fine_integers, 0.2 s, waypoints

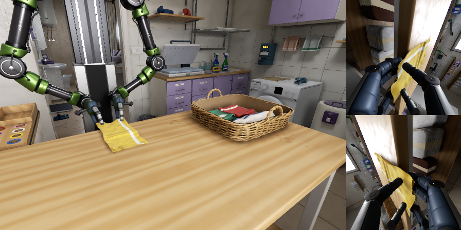R 292 -67 894, 82 19 -54, -55 0 -83, 6, tips 0 -10 146, 12 14 146, -12 13 146. L 293 35 894, 82 -16 -55, 55 0 83, 1, tips 0 6 146, 12 -10 147, -12 -13 146. Base. Camera 1187 -195 1263, -79 49 -36, 53 85 0
29204,-6728,89373,-16582,14876,-6940,624,0,-1003,14571,1152,1351,14633,-1151,1310,14639,29288,3467,89424,16502,15176,7236,106,0,645,14586,1151,-1021,14686,-1151,-1321,14642,0,0,0

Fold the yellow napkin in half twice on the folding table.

28969,-6756,88930,-16657,14970,-6853,30,0,-403,14571,1151,951,14633,-1152,910,14639,29056,3444,89087,16581,15218,7244,0,0,217,14582,1151,-421,14686,-1152,-821,14642,-4,2,0
